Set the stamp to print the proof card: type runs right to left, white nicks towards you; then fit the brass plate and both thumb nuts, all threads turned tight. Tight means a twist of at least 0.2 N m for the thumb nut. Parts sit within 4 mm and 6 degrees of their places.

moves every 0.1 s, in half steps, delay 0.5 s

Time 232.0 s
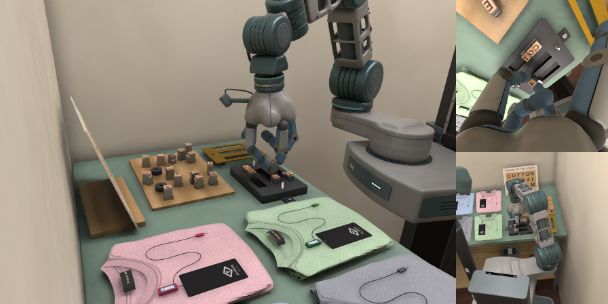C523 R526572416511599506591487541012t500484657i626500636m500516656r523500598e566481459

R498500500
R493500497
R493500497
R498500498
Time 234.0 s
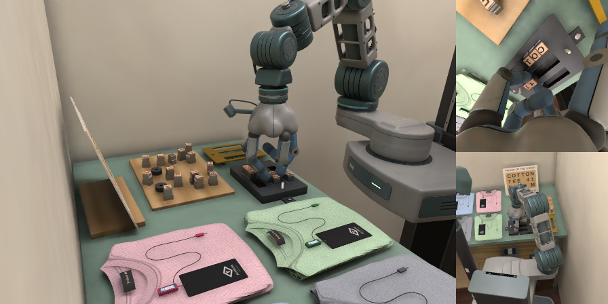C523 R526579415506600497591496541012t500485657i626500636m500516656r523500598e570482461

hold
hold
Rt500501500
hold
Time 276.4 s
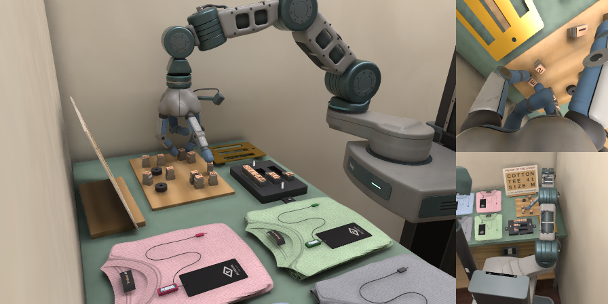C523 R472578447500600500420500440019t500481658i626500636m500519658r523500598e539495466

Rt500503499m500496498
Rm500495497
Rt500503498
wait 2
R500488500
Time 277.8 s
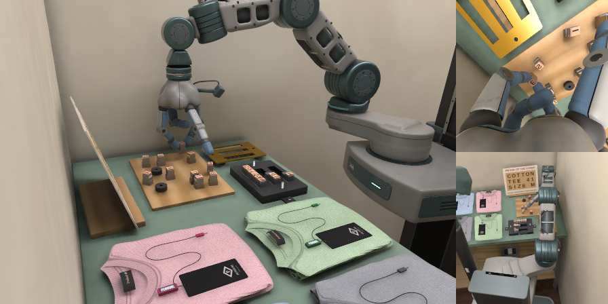C523 R472573447500600500420500440012t500484657i626500636m500516657r523500598e540493466

R611494457497510505500
R617496454497510505500e594470510
R619498453497510503500
R617500454497508503500
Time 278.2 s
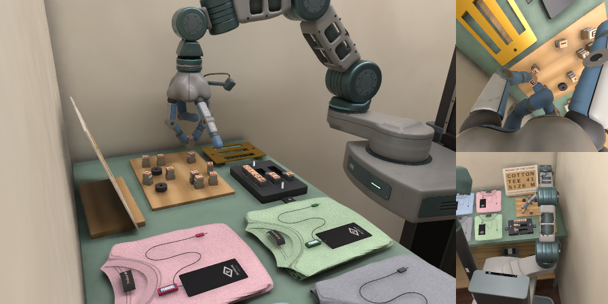C523 R480568444498600499418498443012t500484657i626500636m500516657r523500598e546489467

R613504455497508503500
R605506458495508503500
R591508466495508503500
R564510476497508503500
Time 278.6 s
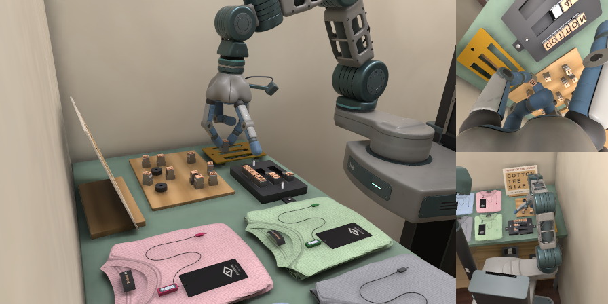C523 R503567435493600498414493449012t500484657i626500636m500516657r523500598e565480469

R537514484
R517518492
R505520497
R500520500
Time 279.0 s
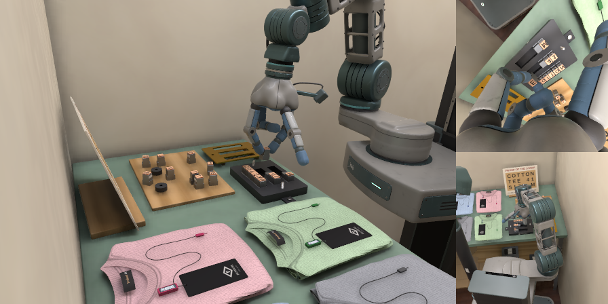C523 R526568425489599495411488455012t500484657i626500636m500516657r523500598e581475472

R500520500
R500516500
R500512500
hold
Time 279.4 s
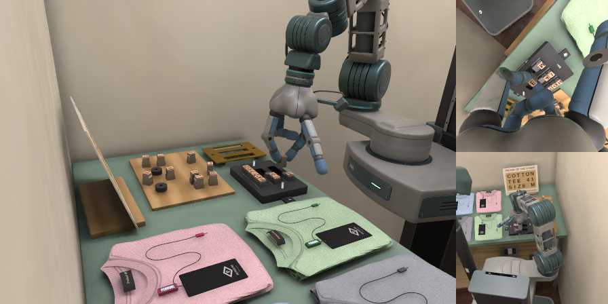C523 R533572423488599495410487458012t500484657i626500636m500516657r523500598e586474472

hold
R502500502
R505500503
R505500503
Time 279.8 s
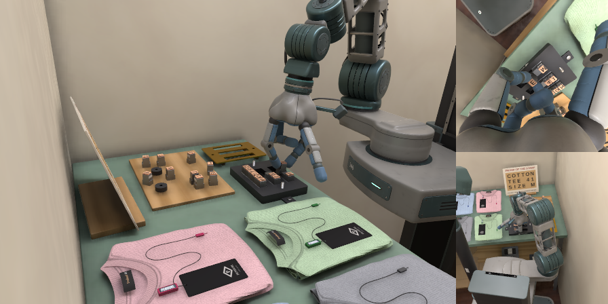C523 R533575422488599495410487458012t500484657i626500636m500516657r523500598e585475471

hold
R498502498504500491500
R495504497506500482500
R493508495503500485500
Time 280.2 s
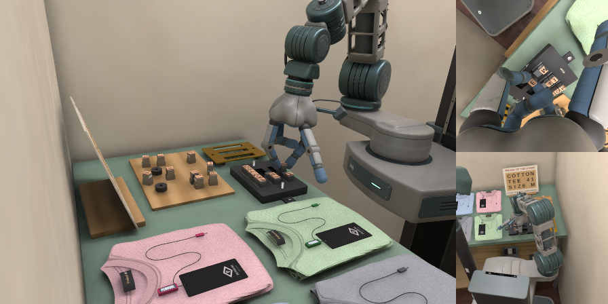C523 R534576423489599495410487458012t500484657i626500636m500516657r523500598e585475471

R497510495496500491500
R502508498493500495500
R500508498493500497500
hold
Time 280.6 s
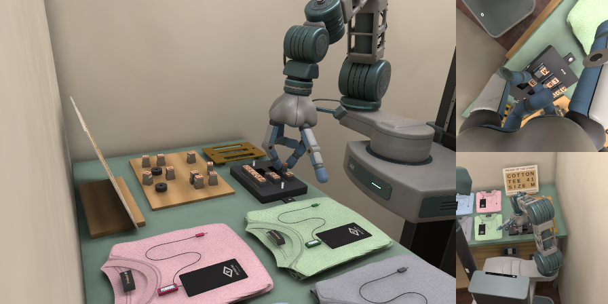C523 R534576423492600496410492457012t500484657i626500636m500516657r523500598e584475470

hold
hold
Rt500492500m500507500
Rt500489499
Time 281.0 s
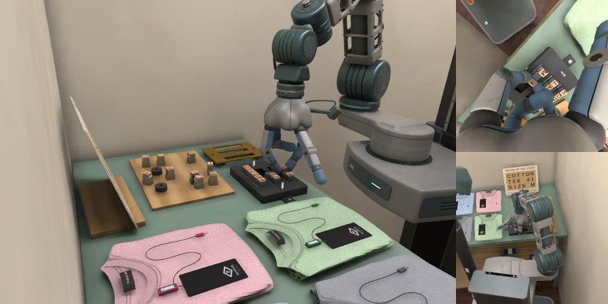C523 R534578422499600494410496458012t500484657i626500636m500516657r523500598e579476469

Rt500490498
Rt500497500m500503500
Rt500503501m500499500
Rt500505502
hold
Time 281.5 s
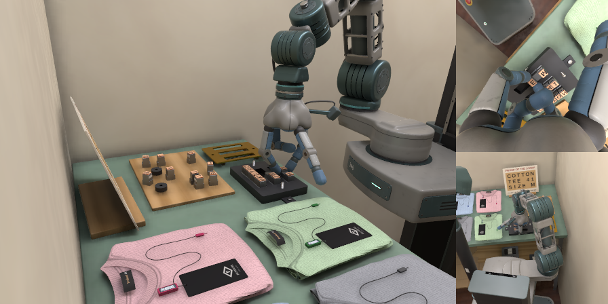C523 R534578422499600493410496457017t500481657i626500636m500518657r523500598e579477469

Rt500503500
hold
Rt500501500
hold
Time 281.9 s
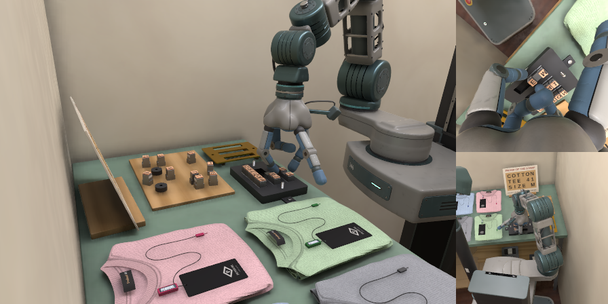C523 R534578422499600493410496457026t500476657i626500636m500522657r523500598e579477469

Rm500499501
hold
hold
hold
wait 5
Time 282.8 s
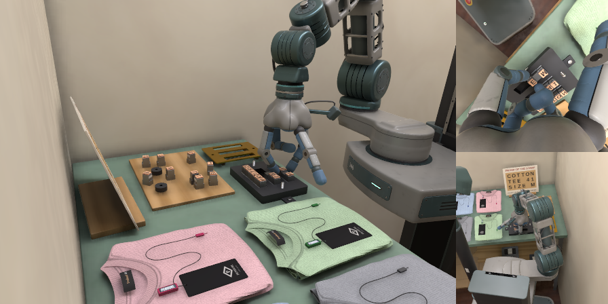C523 R534578422499600493410496457020t500480657i626500636m500520658r523500598e579477469

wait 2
R500482500
R498466500
R486468501500492502500
R470480505502480502500
R443488509502464502500
R415490513502450502500
R391494516503444503500
R377496519505442503500
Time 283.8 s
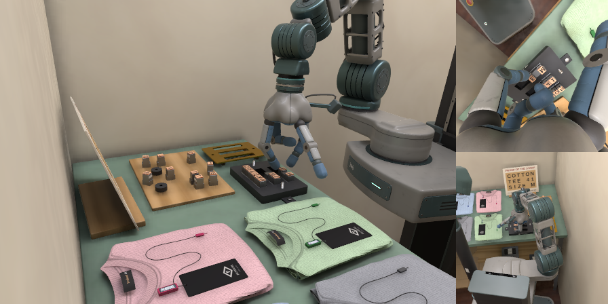C523 R533574422499600493410496457020t500480657i626500636m500520658r523500598e580476470

R371496520505442503500
R369498521503442503500
R369500521503444503500
R369500521503444503500e407550478
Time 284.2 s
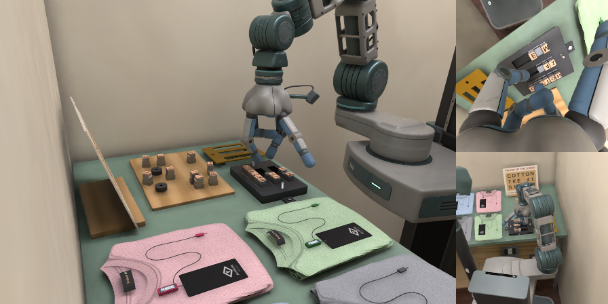C523 R519571424500600494426496433020t500480657i626500636m500520658r523500598e574477469

R369502519503442503500e403560477
R373504518503442503500
R383506516503442503500
R399508514502446502500
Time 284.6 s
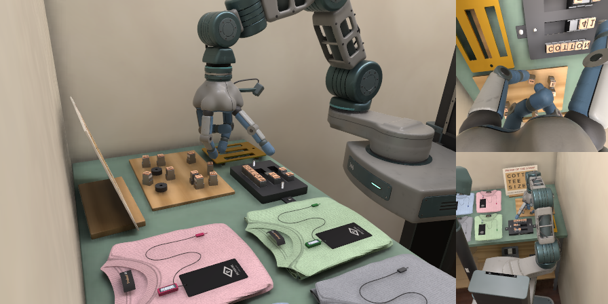C523 R492571429500600496460497408020t500480657i626500636m500520658r523500598e556483464

R428510510502458502500
R456512506503472503500
R480508500501486504500
R494502499500496502500
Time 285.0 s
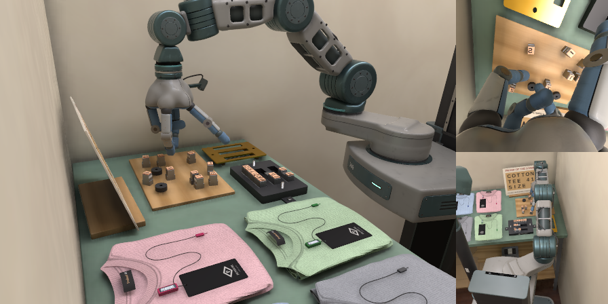C523 R466571433501600498501498400020t500480657i626500636m500520658r523500598e535495459

hold
hold
hold
hold
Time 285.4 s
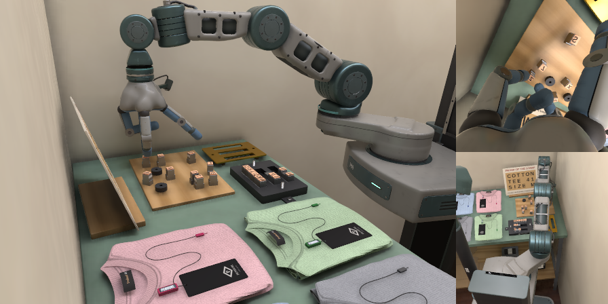C523 R452573435501600500529500404020t500480657i626500636m500520658r523500598e522505454

R500500500
hold
hold
R500512500
